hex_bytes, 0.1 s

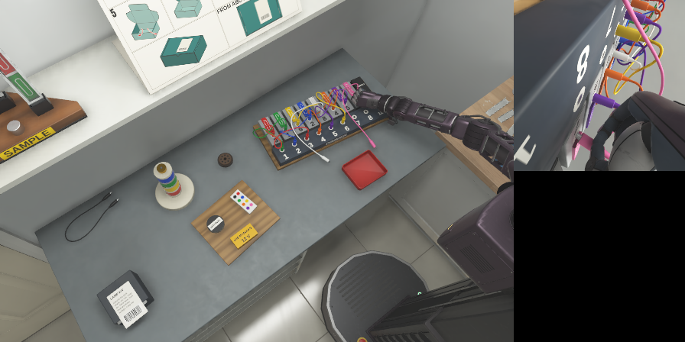R 365 1191 881, -21 42 88, -98 -7 -20, 0, tips 15 33 90, 16 41 91, 5 38 53, -8 35 48, -18 35 43. Base. Camera 1261, -2 91 42, 100 2 0

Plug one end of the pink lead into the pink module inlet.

7EC8077FA800800800FFF8018197F38007EE7F3800800800800800800800800800800800800
